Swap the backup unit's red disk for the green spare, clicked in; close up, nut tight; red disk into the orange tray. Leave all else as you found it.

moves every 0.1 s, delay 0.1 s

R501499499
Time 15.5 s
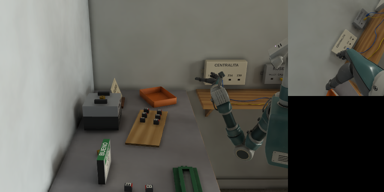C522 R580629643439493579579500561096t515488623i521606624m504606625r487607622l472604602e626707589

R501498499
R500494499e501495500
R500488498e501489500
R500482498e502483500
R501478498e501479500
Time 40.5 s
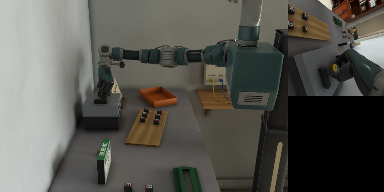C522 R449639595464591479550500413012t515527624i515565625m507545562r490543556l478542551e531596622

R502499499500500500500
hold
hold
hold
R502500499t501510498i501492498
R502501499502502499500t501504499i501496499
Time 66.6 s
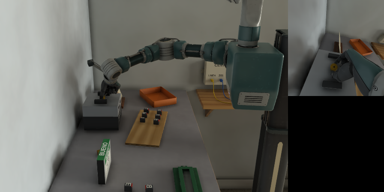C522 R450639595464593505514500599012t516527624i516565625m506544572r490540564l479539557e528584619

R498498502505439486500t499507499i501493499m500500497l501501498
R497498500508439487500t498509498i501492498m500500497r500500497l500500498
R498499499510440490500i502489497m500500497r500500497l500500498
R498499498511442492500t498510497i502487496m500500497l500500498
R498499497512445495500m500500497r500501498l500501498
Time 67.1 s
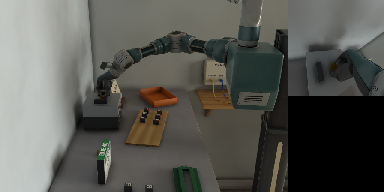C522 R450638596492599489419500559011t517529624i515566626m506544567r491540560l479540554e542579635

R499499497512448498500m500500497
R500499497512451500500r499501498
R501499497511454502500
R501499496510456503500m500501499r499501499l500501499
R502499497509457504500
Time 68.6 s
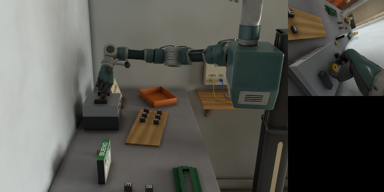C522 R449638595462591485535499406012t514528624i516565625m506545563r490543556l478542551e536597627

hold
R501499499501499500500
Rt501509498i502490497
Rt501504499i501495499
Rm500500502r500499502l500500502
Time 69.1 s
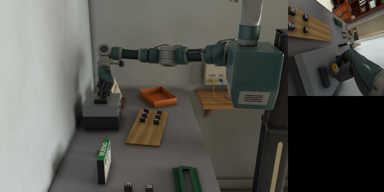C522 R449638595465591479551499414012t515528624i515565625m506545563r490543556l478542551e530595620

R501498498t500504499m500499503
R501496499r500499503l501499502
R501495499
R501493498
R502493498
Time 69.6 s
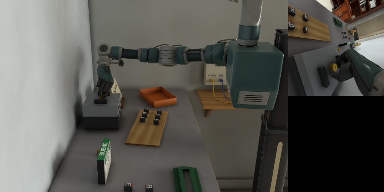C522 R448637595465591479551500414012t516527624i515566625m506544565r490542559l479541553e530594620

R502492499
R502493499
hold
hold
hold
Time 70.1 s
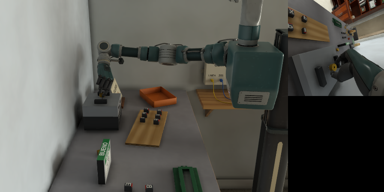C522 R449634595465591479551500414012t515527624i515566625m506544566r490542559l479541553e530593621

hold
hold
R502498499
hold
hold
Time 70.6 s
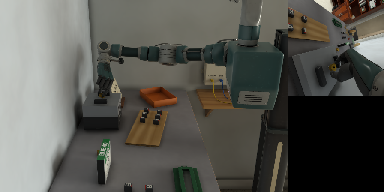C522 R449634595465591479551500414012t515527624i515566625m506544566r490542559l479541553e530593621

hold
R502489497500501500500
R503480493500504500500
R507479481501512500500
R511485469501520500500t500507499i501492498m500500501e523507526
R514492459500526500500t500508499i501491498m500501500r500500499
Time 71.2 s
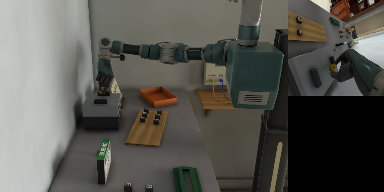C522 R449629592464592482544500410012t515527624i515566625m506544566r490542559l479541553e533593624

R515497454500530500500t500509498i501490498m500501499r500501498l500501499
R514499451500531500500t501510497i501489497m500501498
R514500451499531501500t501512497m500500498r500501498l500501498
R514500451499531501500t501511497i502488497
R515500451499531500500i502489497m500500499
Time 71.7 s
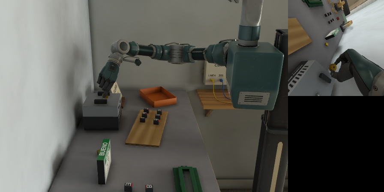C522 R456627571460592503494501400012t515528624i515565625m507545564r490543557l478542552e543596634

R514502451499531500500
R513508452499531500500
R510521460500527501500
R508534471500521501500
R505545484500512501500t501509498i501491498r500500499e495523485
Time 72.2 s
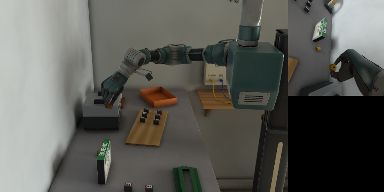C522 R463631548466591522445500416012t515528624i515565625m507545563r490543556l478542551e536596627

R502547493t500506499i500494499e502522493
R501548498500501500500t500505499i500495499m500500501r500500501l500500501e506522497
R501547499m500500502r500499502l500499502
R501543499m500499503
R501537500t500505499r500499502l501499502
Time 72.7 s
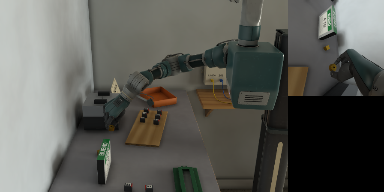C522 R465655544469592526436500423013t515527624i515566626m507545564r490542557l478541552e536608622

R501528500
R501519499
R500510499
hold
R501500499
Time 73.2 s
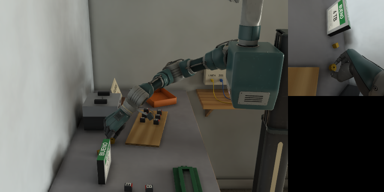C522 R465668544469591526436500423012t515527624i515566626m507544566r490542559l479540554e538615621

hold
hold
R501501499
R501503499
R501504499
R500504499
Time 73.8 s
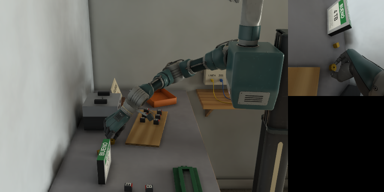C522 R465669544469591526436500423012t515527624i515566626m507544566r490542559l479540554e538615620

R500504499
R501499499t500506499m500500501
Rt501507498i501493498m500501500
Rr500501499l500500499
Rm500501499
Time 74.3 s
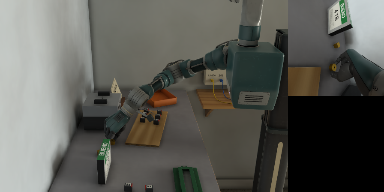C522 R465670544469592526436500423012t515527624i515565626m507544566r490542559l479540554e539616620

hold
hold
hold
Rt500503499i500497499
R501500499t500499500i500501500
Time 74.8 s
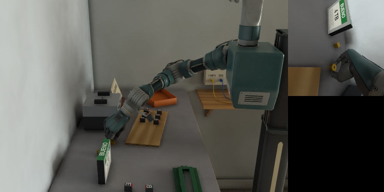C522 R465670544469591526436500423012t515527624i515565625m507545565r490542558l478540553e539616620

hold
R501498499t500498500i500502500
R500490499t500498500i500502500
R500479499t500497500i500503500
R501467499t500496500i500506500m500500502r500500502l500499502
